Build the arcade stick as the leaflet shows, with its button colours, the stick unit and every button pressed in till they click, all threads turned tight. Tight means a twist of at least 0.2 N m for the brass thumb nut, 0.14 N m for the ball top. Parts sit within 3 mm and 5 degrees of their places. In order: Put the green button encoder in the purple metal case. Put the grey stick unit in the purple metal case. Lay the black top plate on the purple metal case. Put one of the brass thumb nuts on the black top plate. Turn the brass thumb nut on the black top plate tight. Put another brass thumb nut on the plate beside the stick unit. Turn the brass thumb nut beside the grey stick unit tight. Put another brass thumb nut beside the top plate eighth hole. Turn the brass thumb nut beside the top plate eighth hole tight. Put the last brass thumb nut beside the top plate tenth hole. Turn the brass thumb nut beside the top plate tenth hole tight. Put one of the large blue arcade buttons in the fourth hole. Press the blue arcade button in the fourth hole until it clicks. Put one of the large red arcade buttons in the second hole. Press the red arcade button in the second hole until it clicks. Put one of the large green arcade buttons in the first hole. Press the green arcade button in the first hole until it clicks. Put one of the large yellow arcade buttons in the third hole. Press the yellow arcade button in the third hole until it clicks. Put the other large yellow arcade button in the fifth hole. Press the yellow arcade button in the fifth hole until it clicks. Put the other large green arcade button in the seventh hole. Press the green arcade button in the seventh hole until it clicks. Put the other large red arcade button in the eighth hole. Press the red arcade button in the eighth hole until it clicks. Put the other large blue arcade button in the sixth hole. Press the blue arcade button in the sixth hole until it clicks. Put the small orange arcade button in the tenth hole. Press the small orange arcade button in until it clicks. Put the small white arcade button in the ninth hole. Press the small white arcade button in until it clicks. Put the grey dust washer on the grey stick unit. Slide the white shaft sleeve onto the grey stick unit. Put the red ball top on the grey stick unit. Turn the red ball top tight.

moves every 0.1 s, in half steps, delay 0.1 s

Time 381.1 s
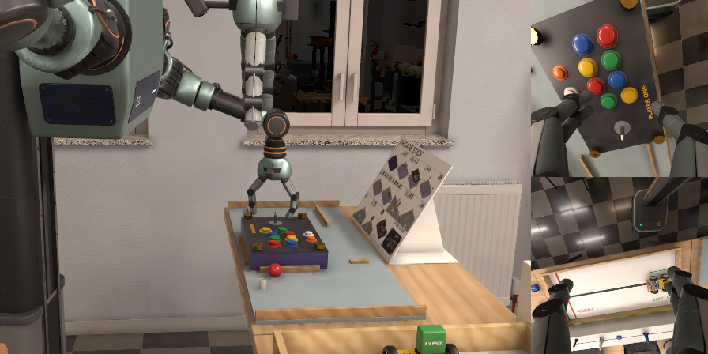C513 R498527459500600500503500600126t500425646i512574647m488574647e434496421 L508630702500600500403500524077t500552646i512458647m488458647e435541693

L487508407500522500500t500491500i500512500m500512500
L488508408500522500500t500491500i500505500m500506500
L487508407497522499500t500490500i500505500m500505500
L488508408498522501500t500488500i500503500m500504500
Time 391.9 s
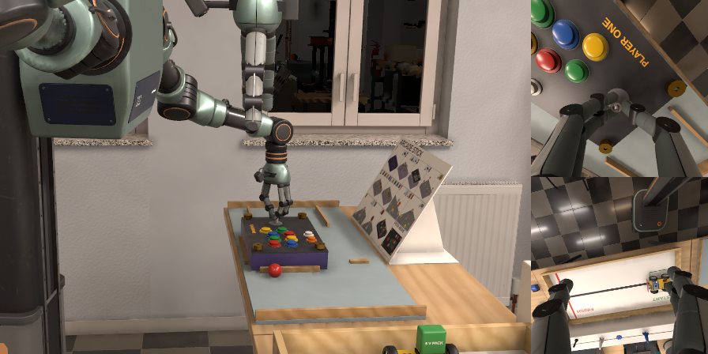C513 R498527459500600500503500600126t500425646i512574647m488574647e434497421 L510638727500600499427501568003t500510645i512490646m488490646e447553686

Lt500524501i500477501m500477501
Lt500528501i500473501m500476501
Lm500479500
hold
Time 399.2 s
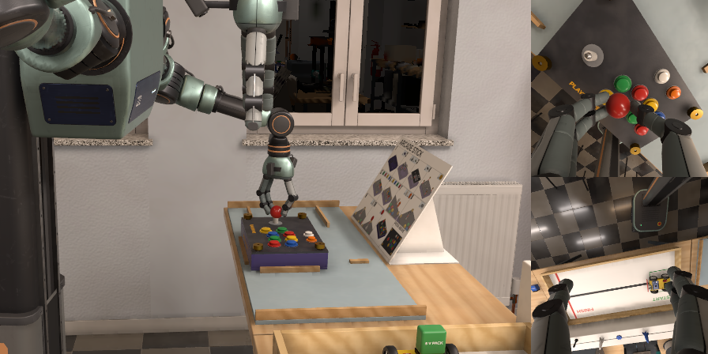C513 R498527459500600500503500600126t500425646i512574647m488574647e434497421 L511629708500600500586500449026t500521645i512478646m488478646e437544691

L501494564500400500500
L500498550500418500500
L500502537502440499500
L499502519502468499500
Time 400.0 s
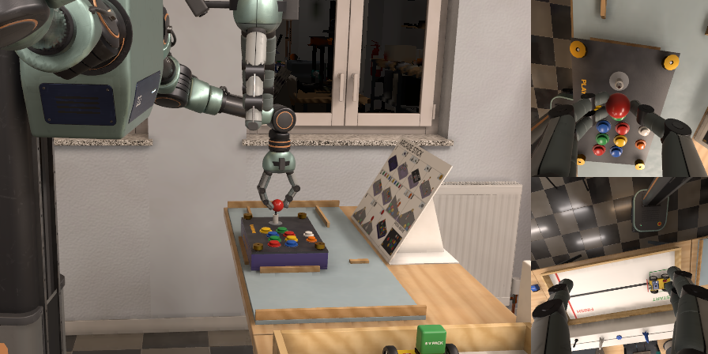C513 R498527459500600500503500600126t500425646i512574647m488574647e434497421 L512629722501600500598499520026t500521645i512478646m488478646e442547690

hold
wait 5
L496496497
hold
hold
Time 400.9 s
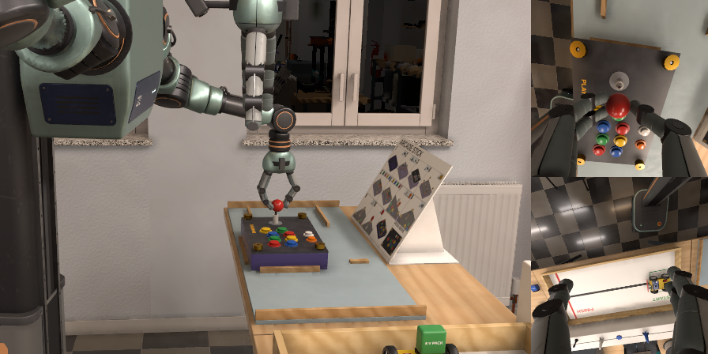C513 R498527459500600500503500600126t500425646i512574647m488574647e434497421 L511629722500600500598500520026t500521645i512478646m488478646e442547690

hold
L496500518t500493498i500507498m500506498
L493500536t500495499i500505499m500505499
L493502529t500496499i500504499m500504499
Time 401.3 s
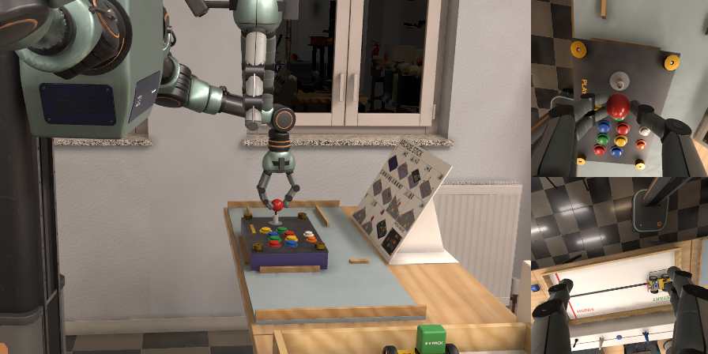C513 R498527459500600500503500600126t500425646i512574647m488574647e434497421 L511629723500600500598500520026t500521645i512478646m488478646e442547690

L496504514t500496499m500503499
L498506501t500497499i500503499
L497506499m500502499
L498508496t500497499
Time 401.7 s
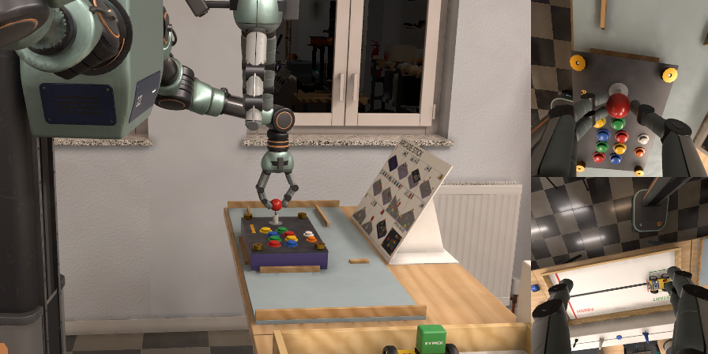C513 R498527459500600500503500600126t500425646i512574647m488574647e434497421 L511630727500600500598500520027t500522646i512478646m488478646e444548689

L497508499t500497499i500502500m500502500
L497504499
hold
hold
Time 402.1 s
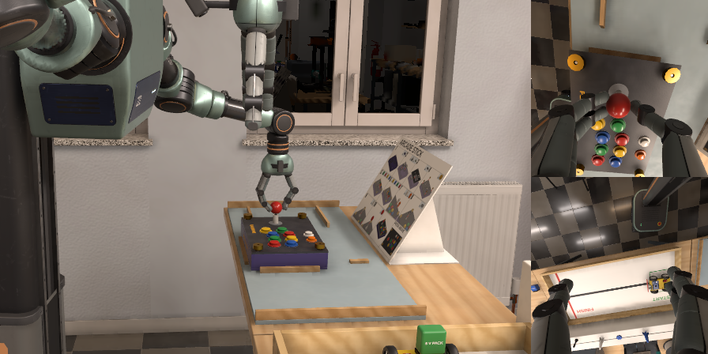C513 R498527459500600500503500600126t500425646i512574647m488574647e434497421 L511632727501600500598499520028t500523646i512478647m488478646e445549688

L497500499500512500500t500498499
L497502499500528500500i500502499
L499502498500564500500m500501499
L498502496500596500500
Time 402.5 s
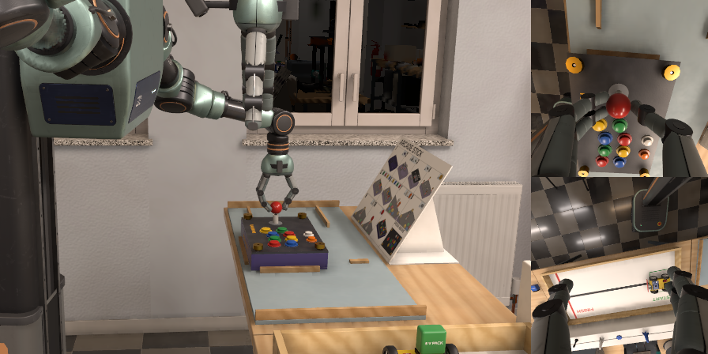C513 R498527459500600500503500600126t500425646i512574647m488574647e434497421 L511632726500600500599500511028t500523645i512478647m488478647e445550688

L498502496500618500500m500501500
L496500497500620500500
L496500497500622500500
L496500497500622500500
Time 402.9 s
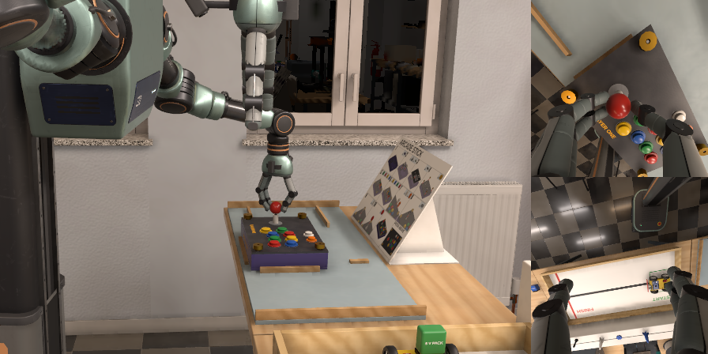C513 R498527459500600500503500600126t500425646i512574647m488574647e434497421 L511632726500600500581500441028t500523645i512478646m488478646e445550688

L496500497500622500500
L495500498498620501500
L496500500498618501500
L496500500500622500500
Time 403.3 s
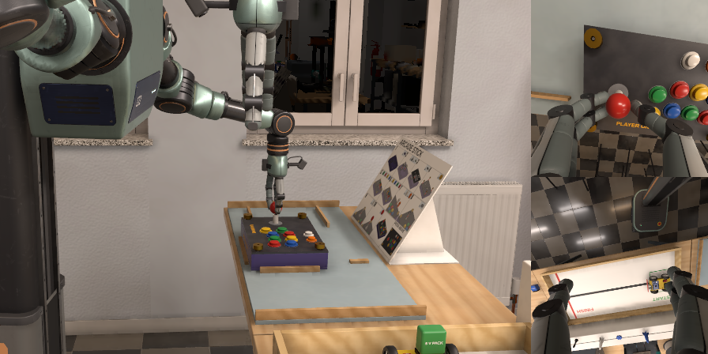C513 R498527459500600500503500600126t500425646i512574647m488574647e434497421 L510632726500600500510500401028t500523645i512478646m488477647e445550688

L496498500500622500500
L496498500500620500500
L496498500500620500500
L496498500500620500500
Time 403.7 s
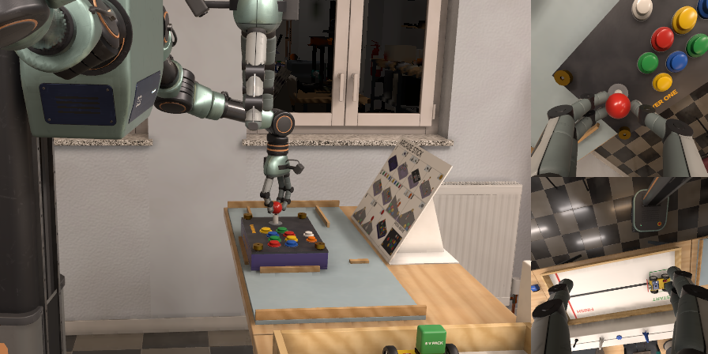C513 R498527459500600500503500600126t500425646i512574647m488574647e434497421 L510633726499600500432499427028t500523645i512477646m488477647e445550688

L496498502500620500500
L496498502498620501500
L498498501500618500500
L498500501500620500500
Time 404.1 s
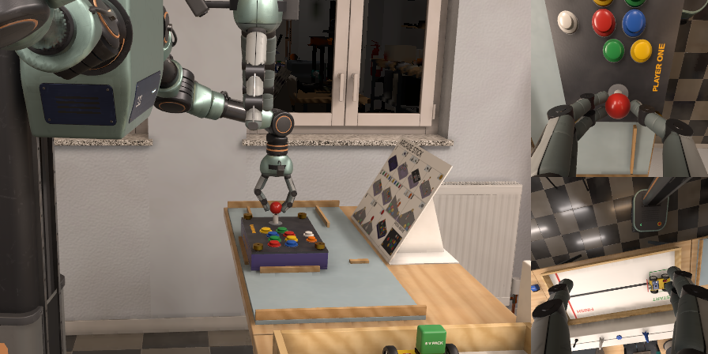C513 R498527459500600500503500600126t500425646i512574647m488574647e434497421 L510633726499600500400499502028t500523645i512477646m488477647e444550688

L498498501500620500500
L498498501500622500500
L498498501500622500500
L498500501501620502500
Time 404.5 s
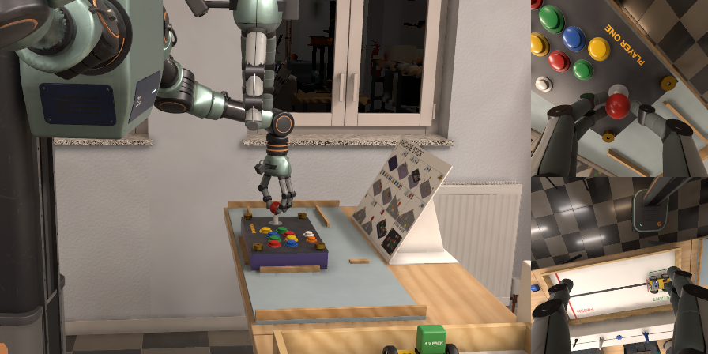C513 R498527459500600500503500600126t500425646i512574647m488574647e434497421 L510633727500600501436499577028t500523645i512477646m488477647e445550688

L500500500501620502500
L499498498500620500500
L499498498500618500500
L499498498500622500500
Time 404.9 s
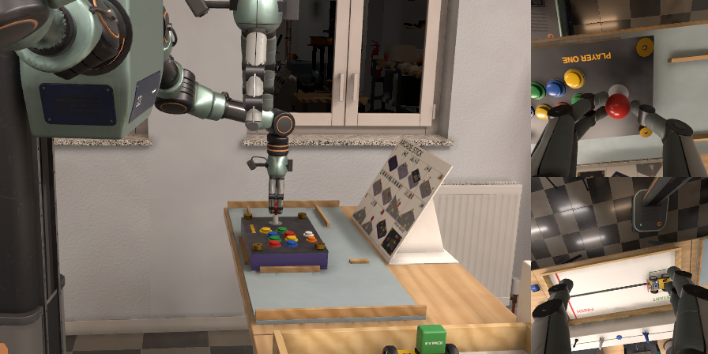C513 R498527459500600500503500600126t500425646i512574647m488574647e434497421 L510633727500600501513499599028t500523645i512478646m488477647e445550688

L499500498500620500500
L499498498500586500500
L497498499500542500500
hold
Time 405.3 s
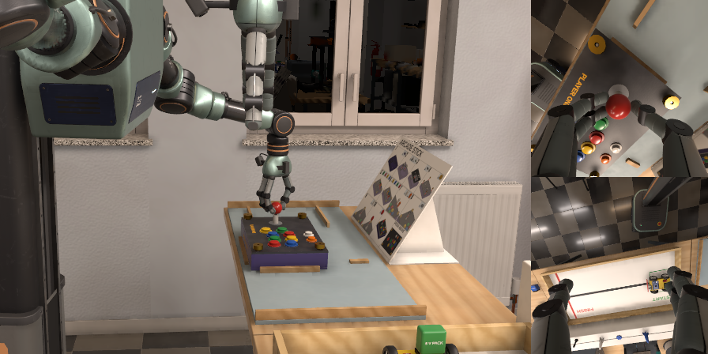C513 R498527459500600500503500600126t500425646i512574647m488574647e434497421 L511633727500600501579499561028t500523645i512478646m488477647e445550688

hold
L497498499498496501500
L497498499498492501500t500499500i500501500m500501500
L497498499500490500500t500501500i500499500m500499500
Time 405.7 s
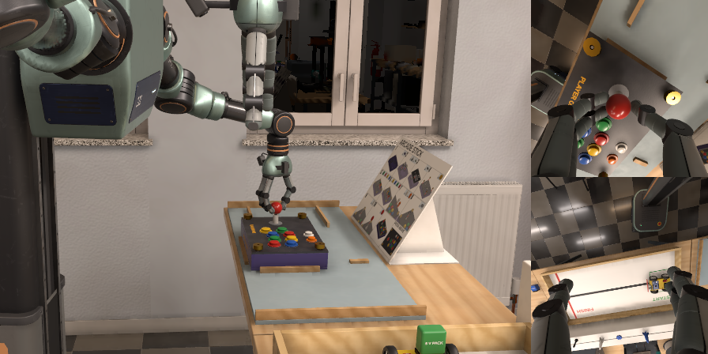C513 R498527459500600500503500600126t500425646i512574647m488574647e434497421 L511633727500600500581500558028t500523645i512478646m488477647e445550688

L497498499500482500500t500502500i500498500m500498500
L497498499500446500500t500503500i500496500m500497500
L497498499500406500500t500503500m500496500
L497498499500382500500
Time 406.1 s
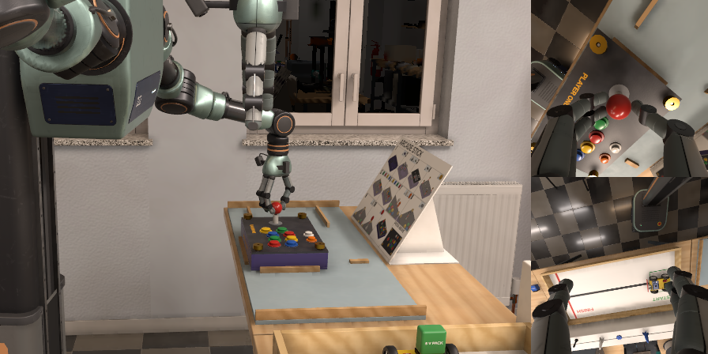C513 R498527459500600500503500600126t500425646i512574647m488574647e434497421 L510633727500600500570500572032t500525645i512476646m488476647e445550688

L496498500500380500500t500502500i500498500
L496498500502376499500
L497498499502378499500
L497498499500378500500
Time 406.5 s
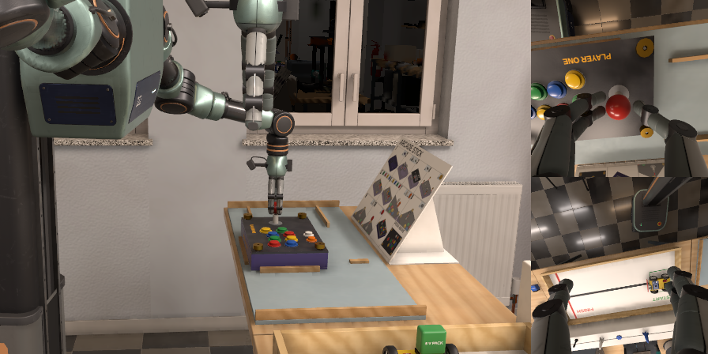C513 R498527459500600500503500600126t500425646i512574647m488574647e434497421 L510633727500600500493500600037t500528645i512473646m488473647e445550688

L496498497500376500500
L496498497500380500500
L496496497500380500500
L497498499500376500500
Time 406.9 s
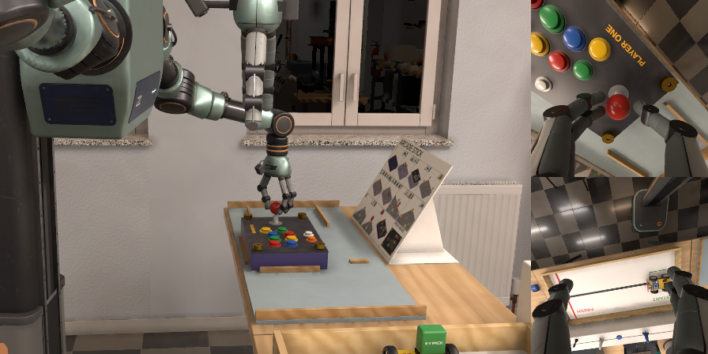C513 R498527459500600500503500600126t500425646i512574647m488574647e434497421 L510633727500600500421499561038t500528645i512473647m488473647e445550688

L496498497502376499500
L498498496502378499500
L499498498500378500500
L499498498500376500500
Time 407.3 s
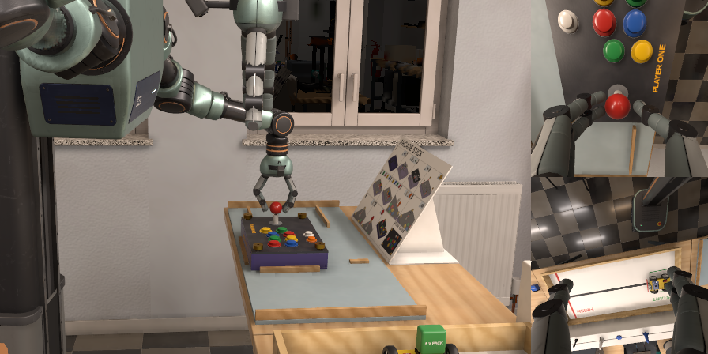C513 R498527459500600500503500600126t500425646i512574647m488574647e434497421 L510633726499600501402500480038t500528645i512473647m488473647e444550688

L499498498500378500500
L499498498502378499500
L499498498502378499500
L499498498502376499500
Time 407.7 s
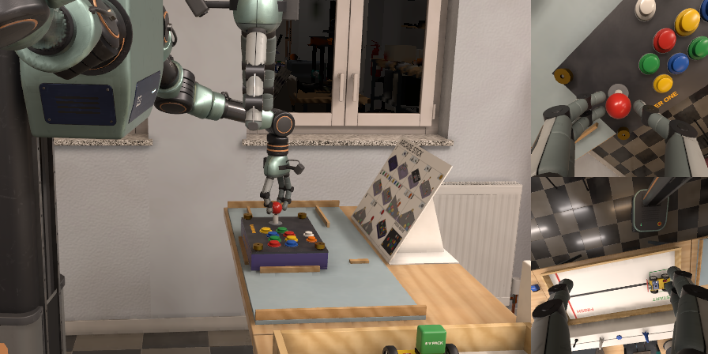C513 R498527459500600500503500600126t500425646i512574647m488574647e434497421 L510633726499600500451500413038t500528645i512473647m488473647e445550688

L500498500500376500500
L500498500500376500500
L500498500502380499500
L500498500502378499500
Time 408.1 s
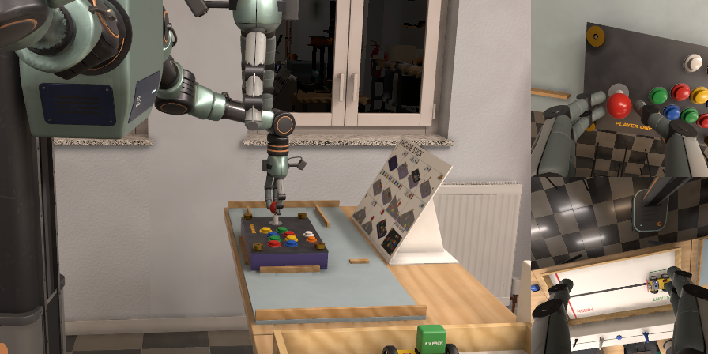C513 R498527459500600500503500600126t500425646i512574647m488574647e434497421 L510633726499600500535500406038t500528645i512473647m488473647e445550688

L498498501502378499500
L498498501500378500500
L498498501502378499500
L498498501502380499500
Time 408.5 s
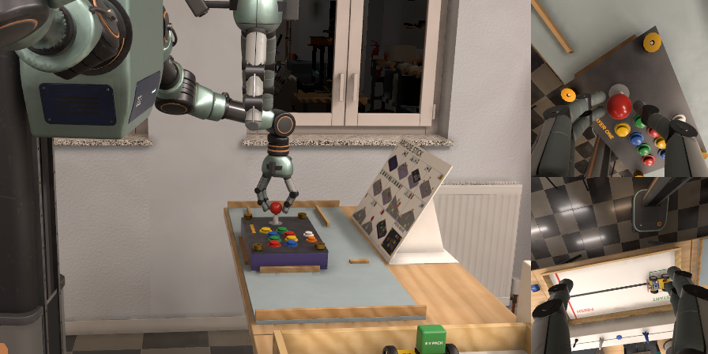C513 R498527459500600500503500600126t500425646i512574647m488574647e434497421 L510633726499600500593501464038t500528645i512473647m488473647e445550688

L498498501500414500500
L497496499500458500500
hold
hold
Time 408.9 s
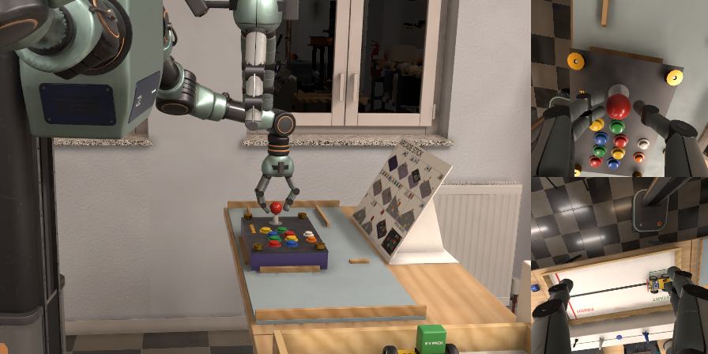C513 R498527459500600500503500600126t500425646i512574647m488574647e434497421 L511633726499600500597501524038t500528645i512473647m488473647e446550688

L499498498499504498500t500498500i500501500m500502500
L499498498499508498500t500495500i500510500m500506500
L498498501500510500500
L497498499500518500500t500495500i500505500m500506500
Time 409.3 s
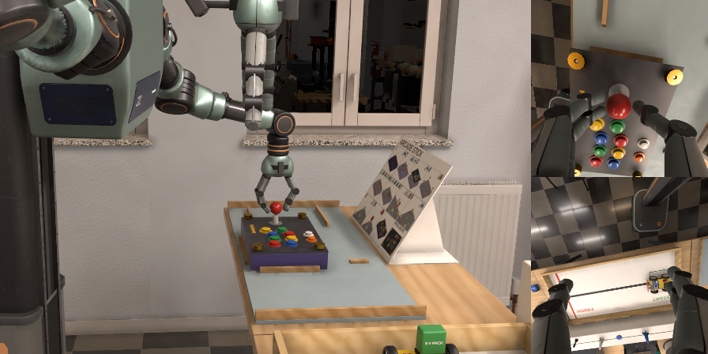C513 R498527459500600500503500600126t500425646i512574647m488574647e434497421 L511633726500600500598500522035t500526645i512475647m488474647e445550688

L499498498500554500500t500495500m500506500
L499498498500594500500t500498499i500503499m500502499
L499498498500616500500t500498499i500504499
L496498497502620499500
